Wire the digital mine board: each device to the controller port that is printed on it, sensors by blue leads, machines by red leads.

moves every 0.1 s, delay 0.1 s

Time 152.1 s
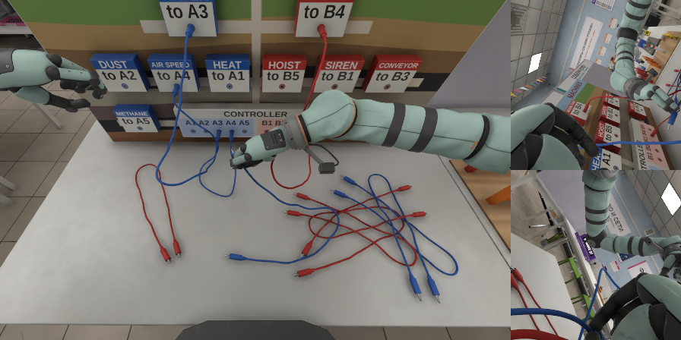C554 R492593317445582514420452465000t514532590i516544592m506537553e599558289 L443552316536583542411545488007t514475590i515447592m505464562e376575254 E500541

R498523536496529512500 L510492505496499505500
R498528541497524510500 L509492504497499505500
R498529543499518508500 L508493504498499504500
R499525537501511505500 L507495503498499503500
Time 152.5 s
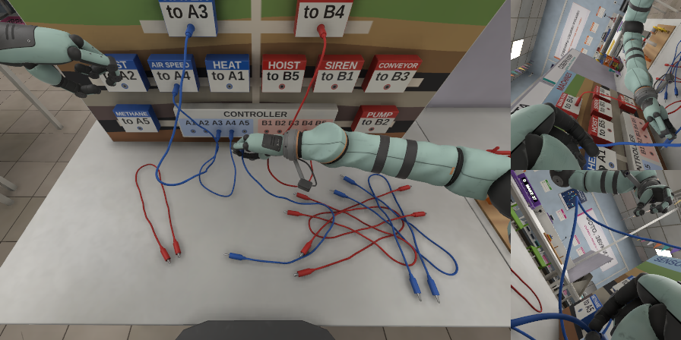C554 R491604334441574532422437503000t514532590i516544592m506537553e598572286 L447549319527589537408535484007t514475590i515447592m505464562e377565260 E500541

R500518526501506502500 L505495502498499503500
R500509513 L503496500499499502500
hold
Rt502509495i502491494
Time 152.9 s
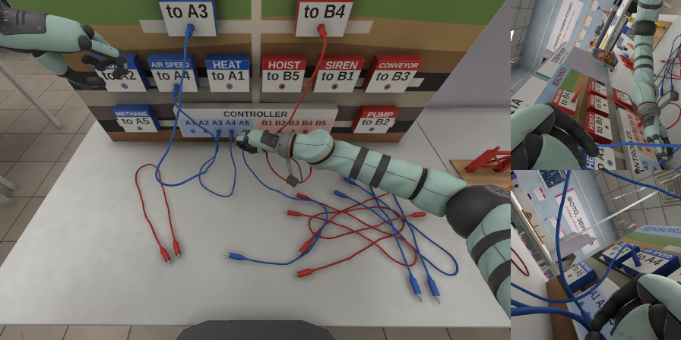C554 R491612346441572538426433511000t514532590i516544592m506537553e591584285 L449548321523591535406530482007t514475590i515447592m505464562e378560263 E500541

Rt502506498i501494497
Rt502505498i501495497
hold
L502498499
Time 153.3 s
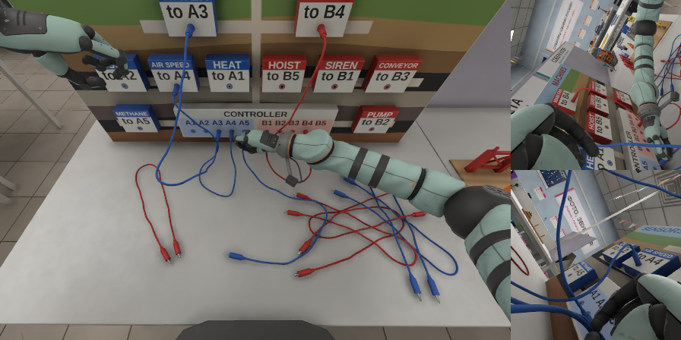C554 R491612346441571538426433511000t514532590i516545592m506537553e591584285 L449548321523591535407530482007t514475590i515447592m505464562e378560263 E500541

R500497499
hold
L501499499
hold
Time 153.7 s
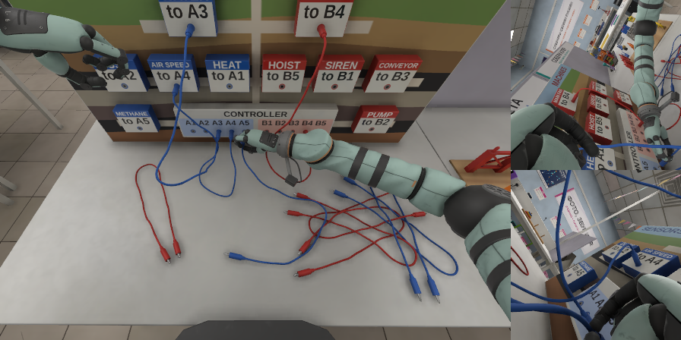C554 R491612346441571538426433511000t514532590i516545592m506537553e591584285 L449548321523591535407530482007t514475590i515447592m505464562e378560263 E500541

hold
R502500502
R503501505
R502500505
R501499503
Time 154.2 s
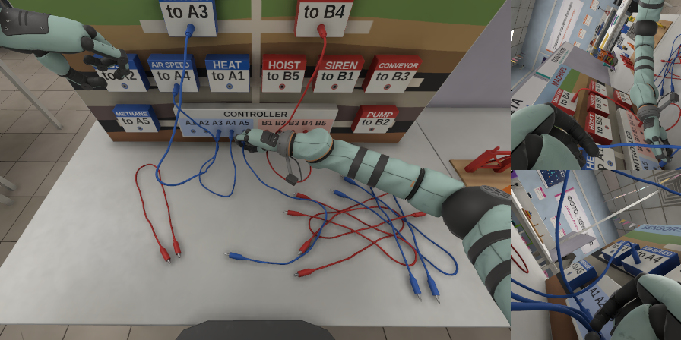C554 R491612348441571538426433511000t514532590i516545592m506537553e590585285 L449548321523591535407530482007t514475590i515447592m505464562e378560263 E500541

R500498503
R501497504
R501497504
R501497504
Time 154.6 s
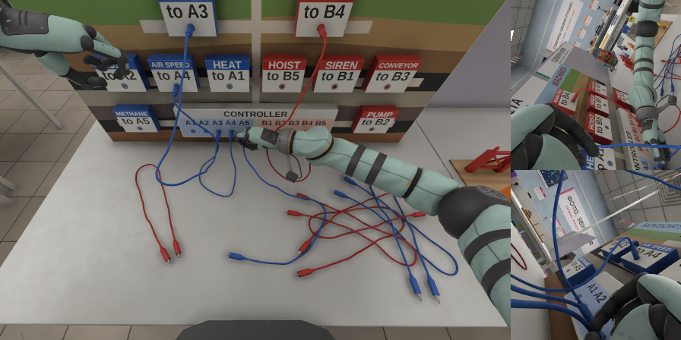C554 R491612350441571538426433511000t514532590i516545592m506537553e589585285 L449548321523591535407530482007t514475590i515447592m505464562e378560263 E500541

R502498506
R501498507i501494497
R501498507t501507497i501493496
R501499508t501509496i502492495
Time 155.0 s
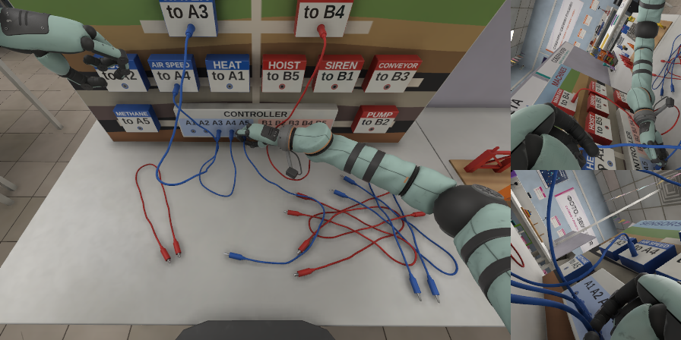C554 R491612352441571538426433511000t515531590i516545592m506537553e588585286 L449548321523591535407530482007t514475590i515447592m505464562e378561264 E500541

R501499507i502491494
Rt501511495i502490494
Rt501512494i502489493
hold
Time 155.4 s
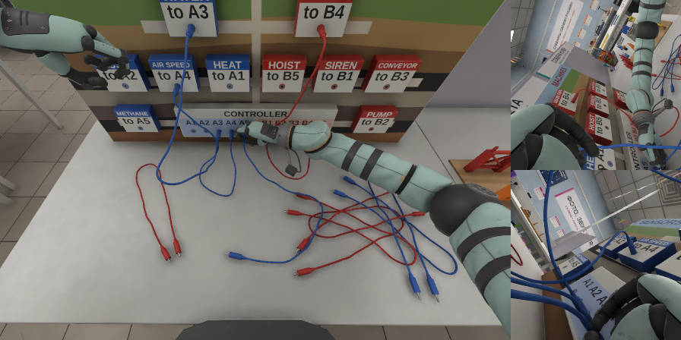C554 R491612354441571538426433511000t515531590i516544591m506537553e586585287 L449548321523591535407531482007t514475590i515447592m505464562e378561264 E500541

hold
R502499505
R502499506
R502499507
R502499506
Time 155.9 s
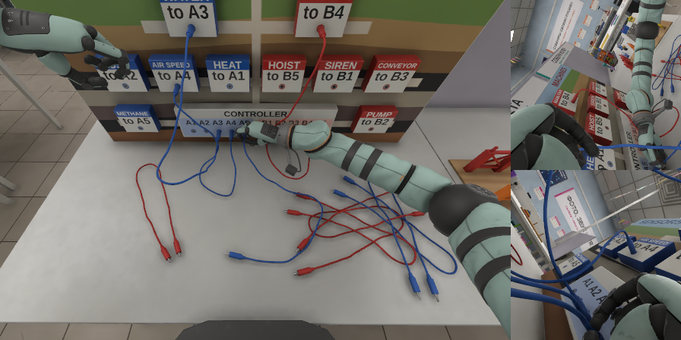C554 R491612355441571538426433511000t516531590i517544591m506537553e586586288 L449548321523591535407531482007t514475590i515447592m505464562e378561265 E500541

R502499501
R502499496
R501499495
hold
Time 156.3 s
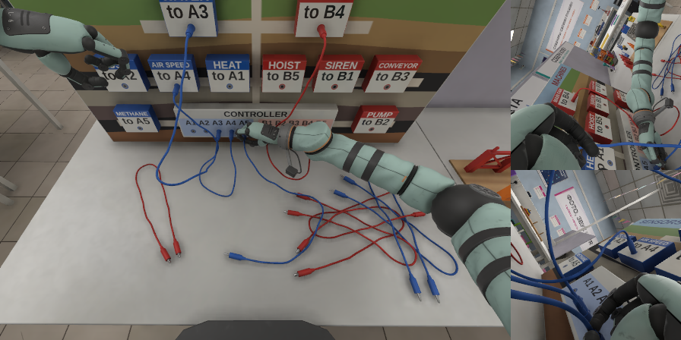C554 R492612353441571538426433511000t515532590i517544591m506537553e587585286 L449548321523591535407530482007t514475590i515447592m505464562e378561263 E500541

Rt501508497i501492496
Rt501505498i500495497
hold
Rt501502499i500498498m500500502
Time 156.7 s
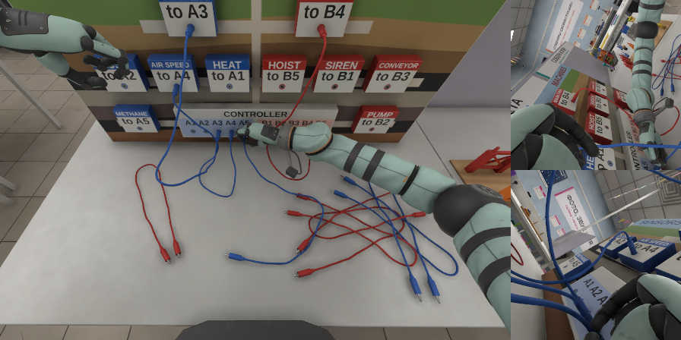C554 R492612353441571538426433511000t514532590i516545592m506537553e588585286 L449548321523591535407530482007t514475590i515447592m505464562e378560263 E500541

Rt501498500i500504499m500500504
Rt501494500i499508499m500499508
Ri499507500
hold
Rm500500502
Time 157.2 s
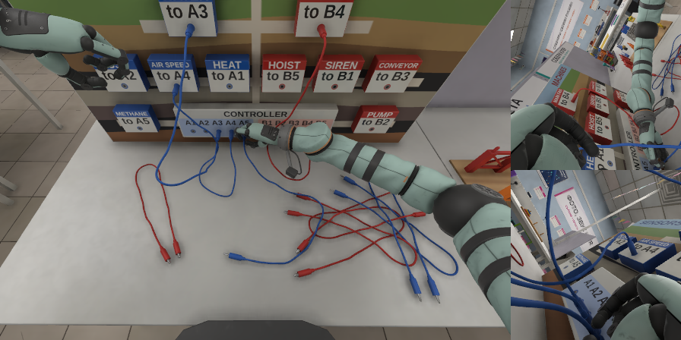C554 R491612352441571538426433511004t515527590i515552591m506536560e588585286 L449548321523591535407530482007t514475590i515447592m505464562e378560263 E500541

hold
R502496497
R508487486500498499500
R514479473501496497500
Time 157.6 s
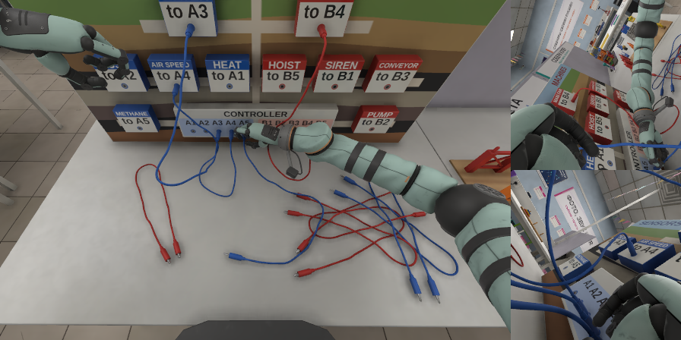C554 R493610350441572537426434511007t515526590i515553592m506536562e591583285 L449548321523591535407531482007t514475590i515447592m505464562e378560263 E500541

R515474460501491495500
R513471449501485492500
R508474444503479489500
R503478443504475488500
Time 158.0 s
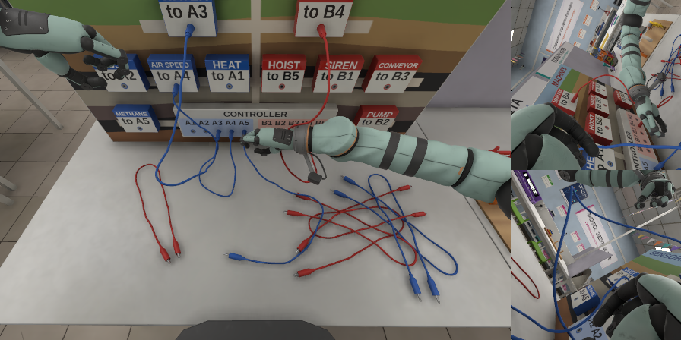C554 R498600330443577528418443492007t515526590i515553592m506536562e603565284 L449548321523591535407530482007t514475590i515447592m505464562e377561263 E500541

R500482445506473487500
R498486447508472487500e497476505
R496490450510471488500
R495494454511471489500
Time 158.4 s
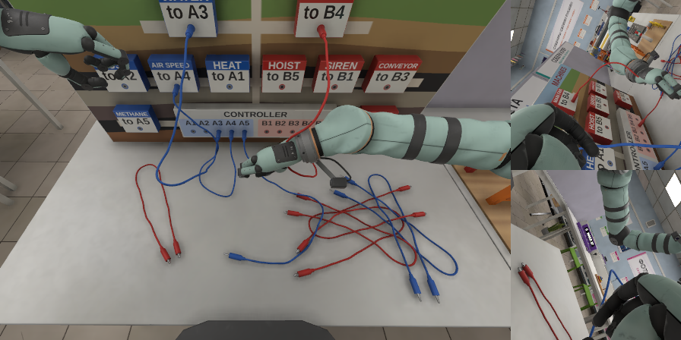C554 R497594306450585517420462453007t515526590i515553592m506536562e604554286 L449548321523591535407530482007t514475590i515447592m505464562e378561263 E500541

R494499458512471491500
R494503462512471492500
R494508465513471494500
R494515468514472496500
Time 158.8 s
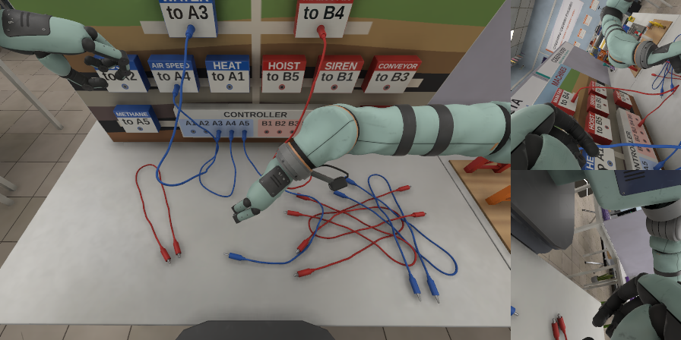C554 R495596291454588513442481421007t515526590i515553592m506536562e598549290 L449548321523591535407530482007t514475590i515447592m505464562e378561263 E500541

R495528473513474497500
R496538479511478499500
R498536487507486500500
R500528494503494500500
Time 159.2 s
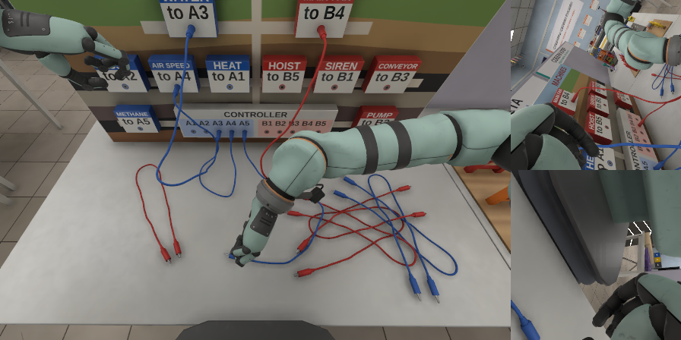C554 R493610281452587511474498403007t515526590i515553592m506536562e589552295 L449549321523591535407530482007t514475590i515447592m505464562e378561263 E500541

R501515498
R501504498
hold
hold
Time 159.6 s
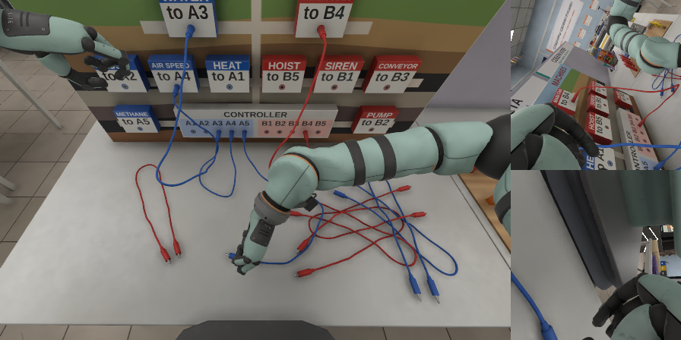C554 R493616280451587511477499403007t515526590i515553592m506536562e586556295 L449548321523591535407530482007t514475590i515447592m505464562e378561263 E500541

hold
hold
hold
hold
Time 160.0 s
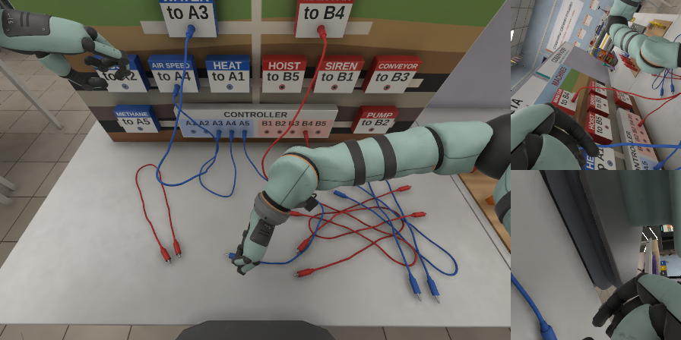C554 R493616280451587511477499403007t515526590i515553592m506536562e586556295 L449548321523591535407530482007t514475590i515447592m505464562e378561263 E500541

R501512499501499500500
R502525499
R502525499
R501520499500500500500
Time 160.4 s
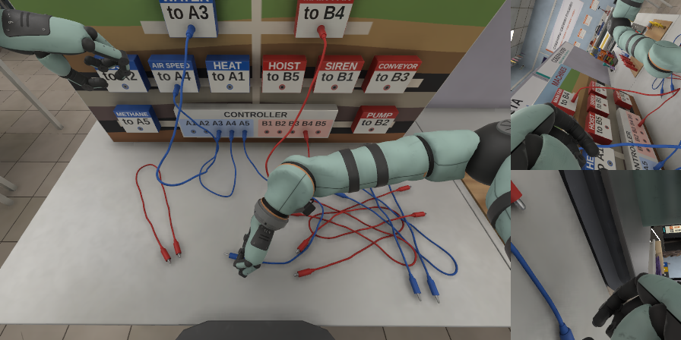C554 R493623280451587511478500403007t515526590i515553592m506536562e586559295 L449548321523591535407530482007t514475590i515447592m505464562e378561263 E500541

R501516499
R501512499
R501506499
hold
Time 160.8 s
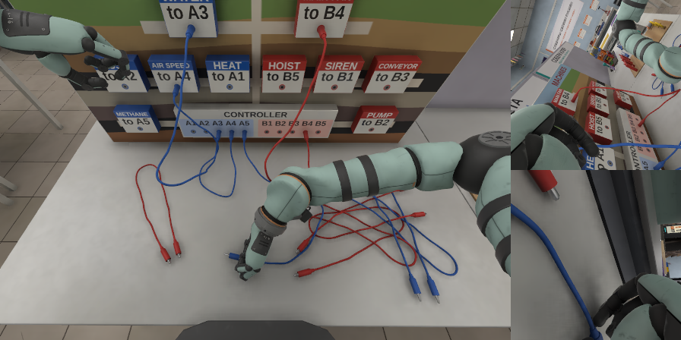C554 R493630280451587511478500403007t515526590i515553591m506536562e585565295 L449548321523591535407530482007t514475590i515447592m505464562e378561263 E500541

Rt500503500i500497500
Rt500505500i500495500
hold
Ri500496500
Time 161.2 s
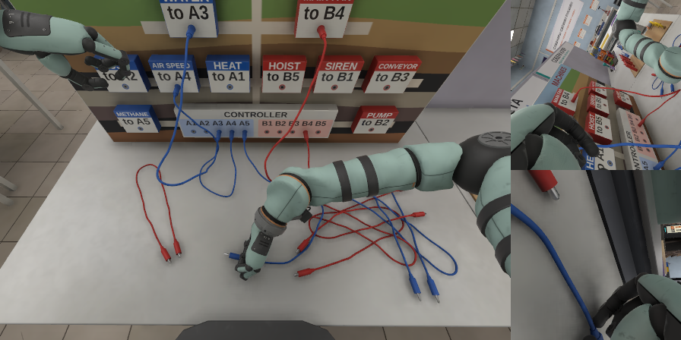C554 R493630280451587511478500403001t514529590i515550591m506536562e585565295 L449549321523591535407530482007t514475590i515447592m505464562e378561264 E500541

Ri500496501
Rt500502501i500496501
Rt500503501i500496501
Rt500499500i500499500
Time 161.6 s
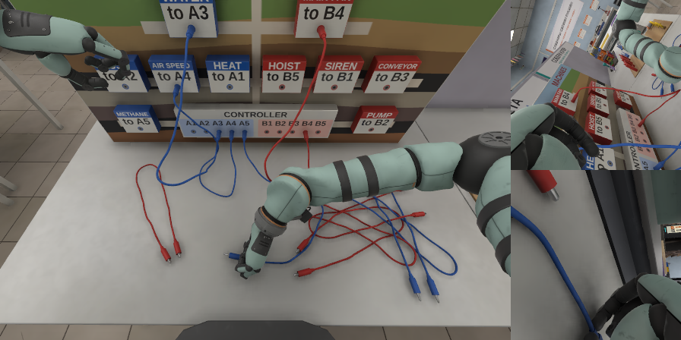C554 R493630280451587511478500403000t514531591i515547592m506536562e585565295 L449548321523591535407530482007t514475590i515447592m505464562e378561264 E500541

Rt501504498i501495498m500500499
Rt502508495i502491495m500500498
R501499500t502511494i502489494m500500497
R501489500m500500497
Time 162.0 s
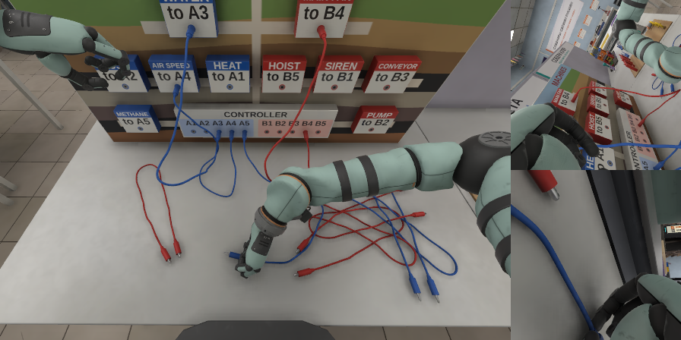C554 R493630280452587511478500403000t515532590i516546591m506536561e585565295 L449549321523591535407531482007t514475590i515447592m505464562e378561264 E500541

R501477500m500500497
R500463499t501507497i500493497m500500497
R500453498t500504498i499496498 L501498498
R501449498i500495498m500500497
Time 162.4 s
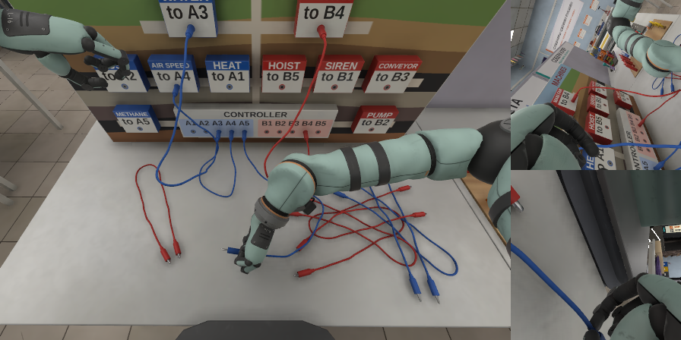C554 R493618280451587511477500403000t515532590i517546591m506536557e586559295 L449548321523591535407530482007t514475590i515447592m505464562e378561263 E500541

R501448499t501506497i501493496
R500447499t501508496m500500498
R500449499t501509496i501491495m500501498
R501455499t502510495i502490494
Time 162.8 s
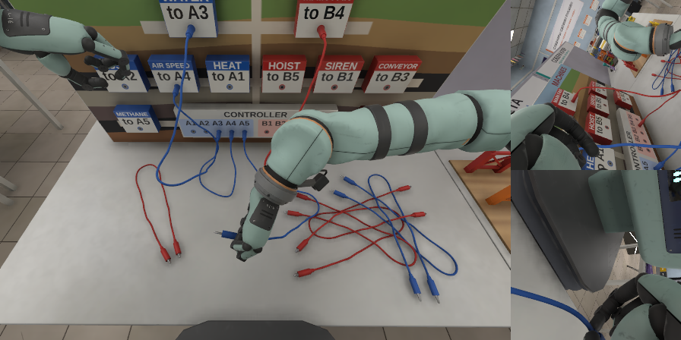C554 R493595280452587512477500403000t514532590i516545592m506536554e588546295 L449548321523591535407531482007t514475590i515447592m505464562e378561263 E500541

R501463499t502511494i501489493
R500479499
R500493499
hold
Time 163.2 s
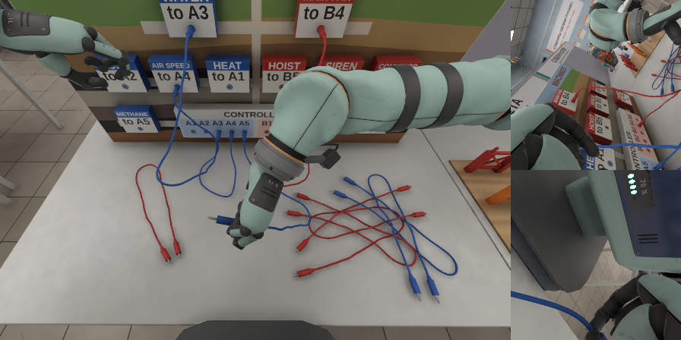C554 R493583280452587511477500403000t514533590i516545591m506537553e589538294 L449548321523591535407530482007t514475590i515447592m505464562e378561264 E500541

hold
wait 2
R501500498
hold
hold
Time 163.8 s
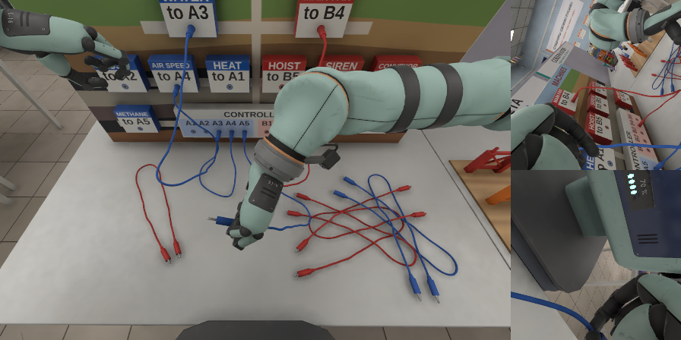C554 R493583280451587511478500403000t514533590i516545591m506537553e589538294 L449548321523591535407530482007t514475590i515447592m505464562e378561263 E500541

hold
B500504500
B500515500
B500530499
B500543499
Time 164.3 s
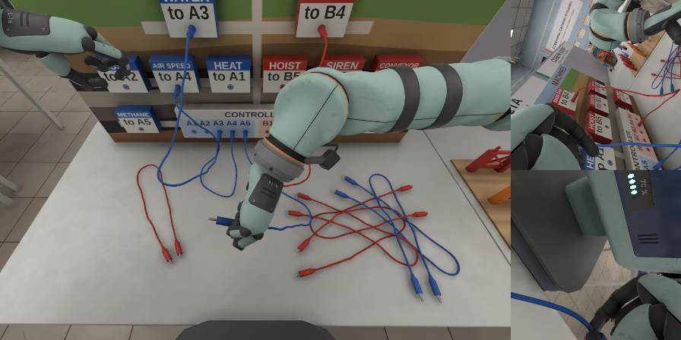C554 R492583280451586511478500403000t514533590i516545591m506537553e587538294 L449548321522591535406530482007t514475590i515447592m505464562e376561263 E500541

Rt502509495i502491494 B500551500
R496499499t502506498i501494497 B500553500
Rt501504498i501495497 B500551499
B500542499
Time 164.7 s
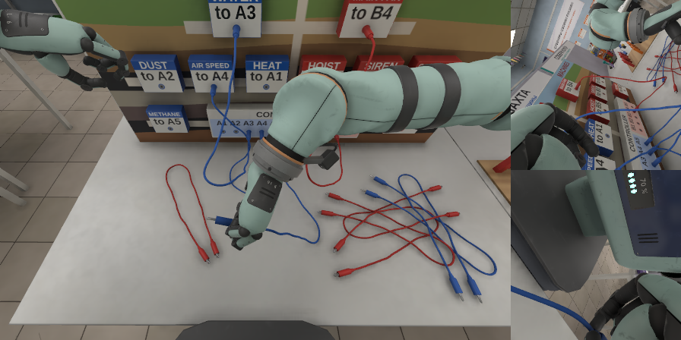C554 R493583280452587511478500403000t514533590i516545592m506537553e590538294 L449549321523591535407531482007t514475590i515447592m505464562e379561263 E500541

Ri501495497 B500528500
Rt502505498 B500513500
hold
hold
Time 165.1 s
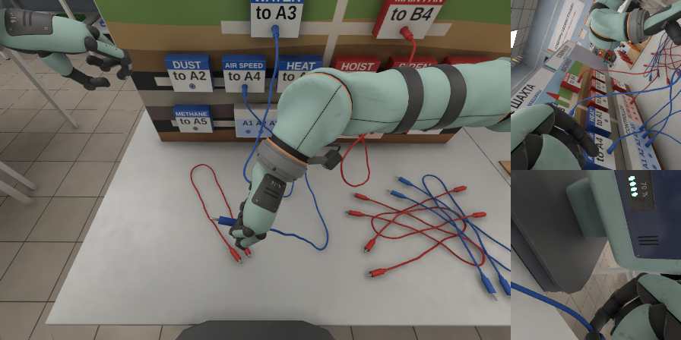C554 R495583280452587511478500403000t514532590i516545592m506537553e592538293 L450549321523591535407531482007t514475590i515447592m505464562e381560264 E500541

hold
hold
hold
hold
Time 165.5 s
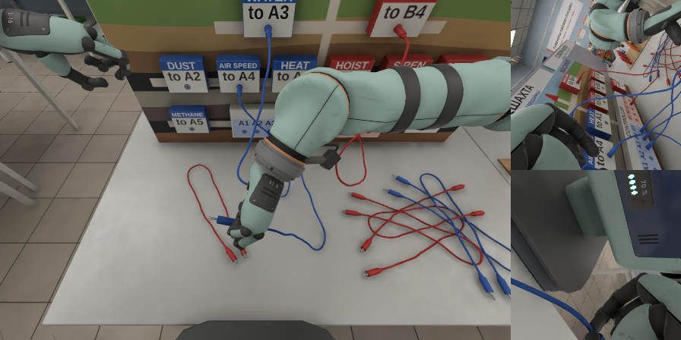C554 R493583280451587511478500403000t514532590i516545592m506537553e588538294 L449548321523591535406530482007t514475590i515447592m505464562e377561263 E500541

hold
hold
R500481501499502500500 L500500499
R495464505497506500500 L496502500500501500500
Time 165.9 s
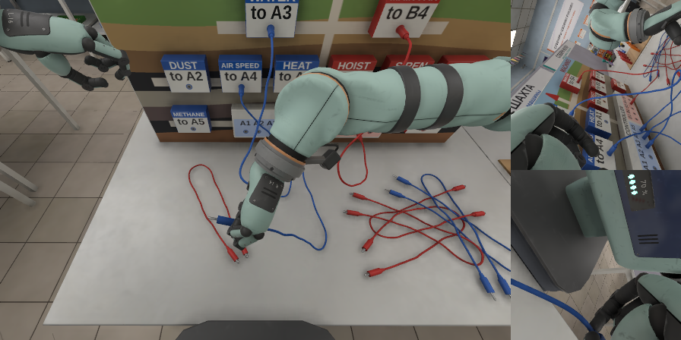C554 R493583280451587511478500403000t514532590i516545592m506537553e589538294 L449548321523591535407530482007t514475590i515447592m505464562e378561263 E500541

R487465513493514499500 L493503501500502499500
R481473521488522499500t501507497i501494496 L493505501500502499500
R479485525486525501500t502508497i502493496 L492507502500502499500
R478498527486526503500t502509496i502492495 L490507503500503500500
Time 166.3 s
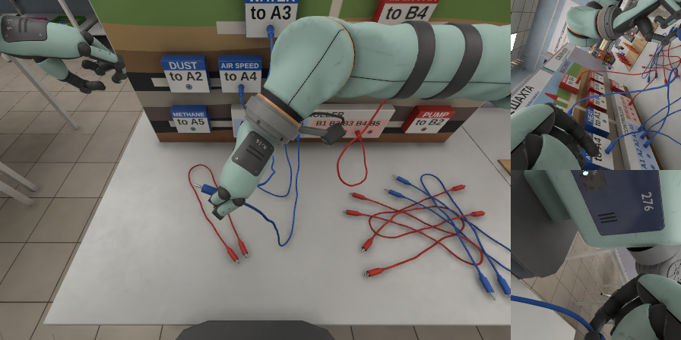C554 R488569286455589511458490410000t514532590i516545592m506537553e587533294 L447551322524591534406531484007t514475590i515447592m505464562e378563262 E500541

R478506528487526504500t502510495i502490494 L489508503500503500500
R478511528487526506500 L489508503500503499500
R478515529488527507500t502511494i500489493 L489508502500503499500
R478518530488527508500 L490508502500503499500
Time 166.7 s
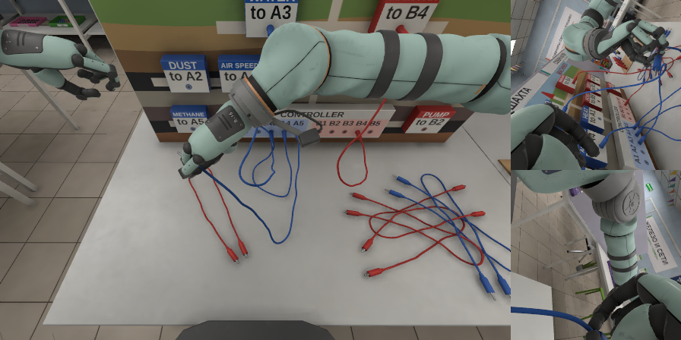C554 R476572301454588510425468442000t513533590i516545592m506537553e583539296 L441555324528590533406533489007t514475590i515447592m505464562e377568260 E500541

R478522532489526511500 L490508502500503500500
R478525534491526512500 L491507503500502500500
R479529536493525512500 L492506502500502500500
R479532538494524512500 L493505501500502500500
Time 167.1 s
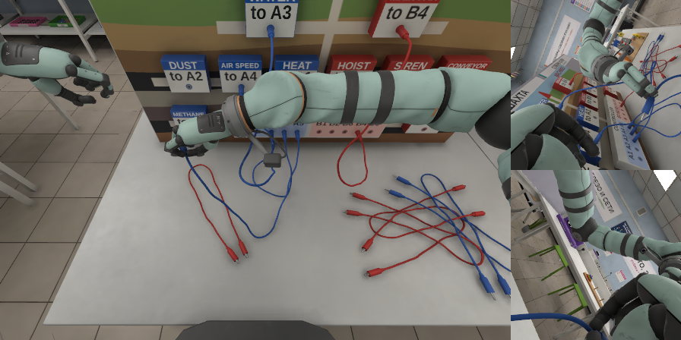C554 R467581314447584514416451476000t513533590i516545592m506537553e579544298 L437559325530590532406534492007t514475590i515447592m505464562e377570259 E500541

R482534539496521511500 L494504501500502499500
R486536540498517510500 L494504501
R490536539499513507500 L496503501500501500500
R493534536500509505500 L497502501500502500500
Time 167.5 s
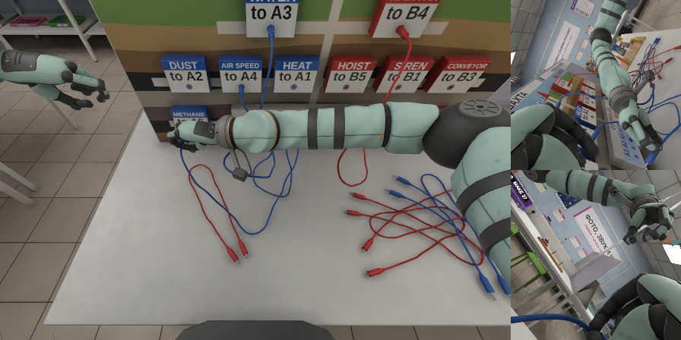C554 R458596332440576525423437506000t513533590i516545592m506537553e570559299 L433562326532590531406535495007t514475590i515447592m505464562e377571258 E500541

R497528528501505503500 L497502500
R501522520501503501500 L497502500
R502512510 L498500499
hold
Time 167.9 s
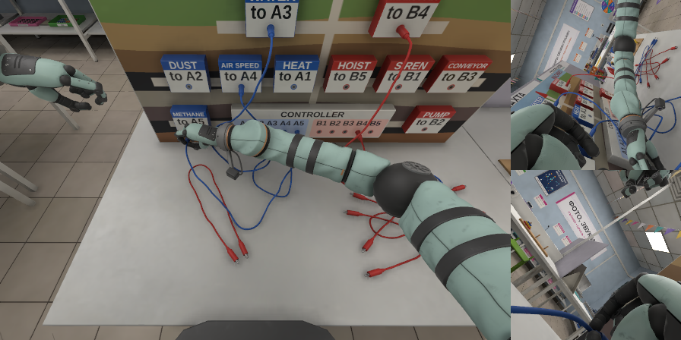C554 R456609346439574529426434513000t513533590i516545592m506537553e561584293 L431564327532590530406535496007t514475590i515447592m505464562e377572258 E500541

Rt503509495i502490494
Rt502506497i501494496
Rt502504498i501495497
hold
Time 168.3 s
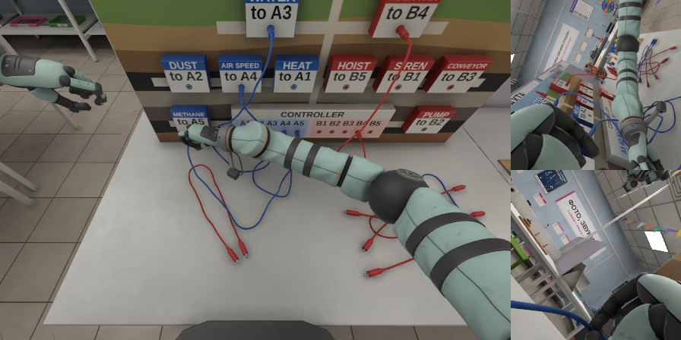C554 R456610347439573530426433513000t513533590i516545592m506537553e561584293 L431564327532590530406535496007t514475590i515447592m505464562e377572258 E500541

Rt502505498
R501497498
hold
hold
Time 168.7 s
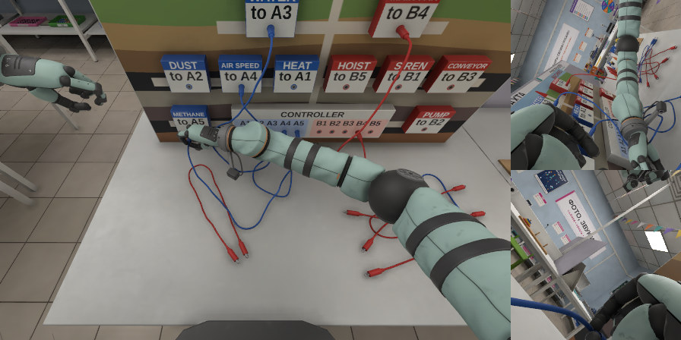C554 R456609347439573530426434513000t513532590i516546592m506537553e561584293 L431564327532590530406535496007t514475590i515447592m505464562e377572258 E500541

hold
R502498501
R503499503
R503499503
